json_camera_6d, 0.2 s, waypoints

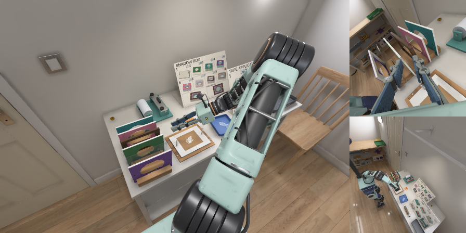R 5 44 775, -88 41 26, -2 -56 83, 27. Base. Head -29 46. Camera 766, 0 -70 -72
{"arm": {"position": [0.005, 0.044, 0.775], "rotation": [-0.483, -0.721, -0.497, -0.016, -0.560, 0.828], "gripper": 0.027}, "base": [0.000, 0.000, 0.000], "head": [-0.500, 0.799]}

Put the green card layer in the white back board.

{"arm": {"position": [-0.010, 0.048, 0.766], "rotation": [-0.521, -0.504, -0.689, -0.309, -0.641, 0.702], "gripper": 0.027}, "base": [0.000, 0.000, 0.000], "head": [-0.500, 0.799]}
